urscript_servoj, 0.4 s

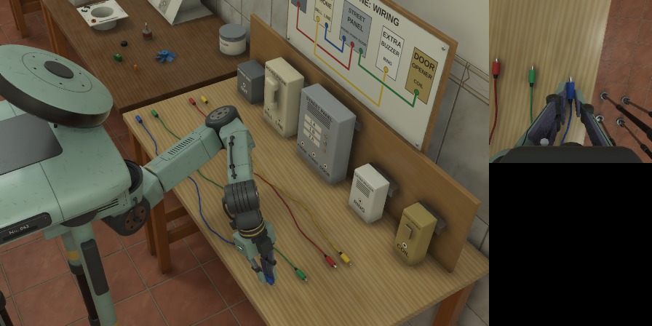R joints -18 98 66 133 -99 -94 -35, 467 -302 54, 14 -23 -96, -98 -15 -10, 13. Torso joints 573. Base. Camera -34 -1025 1236, 38 63 -68, 86 -51 1
servoj([-0.3090, 1.7040, 1.1527, 2.3142, -1.7267, -1.6353, -0.6142])
rq_move(228)
set_torso([0.573])
set_base([0.000, 0.000, 0.0000])

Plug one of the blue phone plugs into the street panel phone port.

servoj([-0.5976, 1.6701, 1.0753, 2.3282, -1.7536, -1.7071, -0.7449])
rq_move(255)
set_torso([0.574])
set_base([0.000, 0.000, 0.0002])
